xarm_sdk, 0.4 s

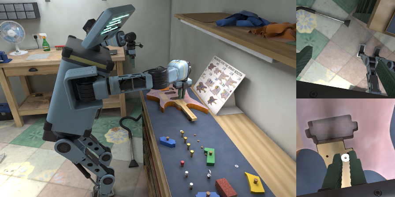R 614 -39 84, 0 0 -100, 100 10 0, 14. L 374 415 191, 1 0 -100, -2 -100 0, 110. Base. Camera 109 -1173 711, 21 86 -46, 97 -25 -2
right.set_servo_cartesian([613.9, -39.1, 83.7, -179.9, -0.3, 95.7])
right.set_gripper_position(105)
left.set_servo_cartesian([374.5, 415.0, 190.7, -180.0, -0.6, -1.0])
left.set_gripper_position(850)
base.move(0.0, 0.0, 0.0)

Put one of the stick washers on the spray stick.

right.set_servo_cartesian([616.0, -40.0, 78.6, -179.9, -0.3, 95.6])
right.set_gripper_position(0)
left.set_servo_cartesian([374.4, 414.9, 190.8, -180.0, -0.6, -1.0])
